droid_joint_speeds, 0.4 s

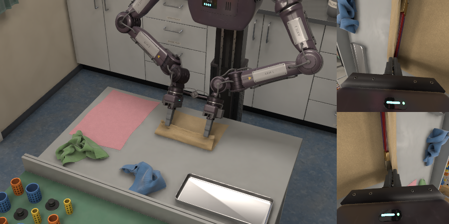R joints 19 41 -80 107 22 -63 -27, 410 -99 886, 58 0 -81, 81 0 58, 2. L joints 33 39 -93 105 13 -66 -10, 412 75 886, 58 0 -81, -81 1 -58, 2. Torso joints 900. Base. Camera 1699 501 2069, -71 -33 -62, -41 91 -1

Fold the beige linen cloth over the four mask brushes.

[0.02, 0.01, -0.08, 0.01, 0.10, 0.00, -0.03, 0.75, 0.00, 0.01, -0.03, 0.02, 0.03, -0.01, 0.00, 0.77, 0.000, 0.000, 0.000, 0.000]
